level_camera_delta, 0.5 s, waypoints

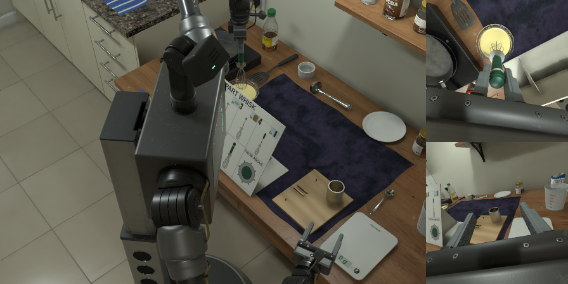R 283 1357 866, 48 2 88, 88 1 -48, 80. L 62 1277 1653, 3 100 -1, -6 -1 -100, 24. Base. Camera 1570, -3 74 67, 100 4 0

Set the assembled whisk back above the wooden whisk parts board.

R500500500500500500500 L563500422468500474476 B500500500
